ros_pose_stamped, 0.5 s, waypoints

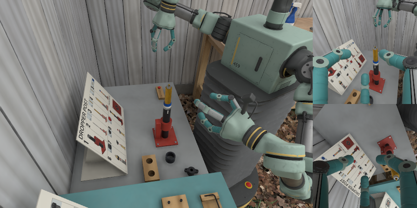R 377 -258 410, 20 -5 -98, -9 99 -7, 50, tips 0 -33 146, 29 16 146, -29 16 146. L 436 131 399, 13 -99 -7, -91 -15 39, 62, tips 0 39 147, 34 -19 147, -34 -19 147. Base. Camera 797 452 799, -38 -65 -66, -87 49 3
right_pose: {position: {x: 0.3768, y: -0.2580, z: 0.4101}, orientation: {x: -0.051, y: 0.993, z: -0.032, w: 0.100}}
right_gripper: {position: 0.0502}
right_thumb: {thumb_x: 0.0000, thumb_y: -0.0332, thumb_z: 0.1460}
right_index: {index_x: 0.0287, index_y: 0.0164, index_z: 0.1462}
right_middle: {middle_x: -0.0287, middle_y: 0.0162, middle_z: 0.1463}
left_pose: {position: {x: 0.4362, y: 0.1312, z: 0.3987}, orientation: {x: 0.636, y: -0.362, z: 0.411, w: 0.544}}
left_gripper: {position: 0.0617}
left_thumb: {thumb_x: 0.0000, thumb_y: 0.0389, thumb_z: 0.1466}
left_index: {index_x: 0.0338, index_y: -0.0192, index_z: 0.1466}
left_middle: {middle_x: -0.0338, middle_y: -0.0192, middle_z: 0.1466}
base: {forward: 0.0000, left: 0.0000, turn_left: 0.000}

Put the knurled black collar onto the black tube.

right_pose: {position: {x: 0.3545, y: -0.3016, z: 0.4099}, orientation: {x: -0.050, y: 0.987, z: -0.046, w: 0.144}}
right_gripper: {position: 0.0500}
right_thumb: {thumb_x: 0.0000, thumb_y: -0.0333, thumb_z: 0.1460}
right_index: {index_x: 0.0289, index_y: 0.0164, index_z: 0.1461}
right_middle: {middle_x: -0.0289, middle_y: 0.0162, middle_z: 0.1463}
left_pose: {position: {x: 0.4361, y: 0.1305, z: 0.3988}, orientation: {x: 0.636, y: -0.362, z: 0.411, w: 0.544}}
left_gripper: {position: 0.0619}
left_thumb: {thumb_x: 0.0000, thumb_y: 0.0394, thumb_z: 0.1469}
left_index: {index_x: 0.0337, index_y: -0.0191, index_z: 0.1471}
left_middle: {middle_x: -0.0337, middle_y: -0.0191, middle_z: 0.1471}
base: {forward: 0.0000, left: 0.0000, turn_left: -0.001}
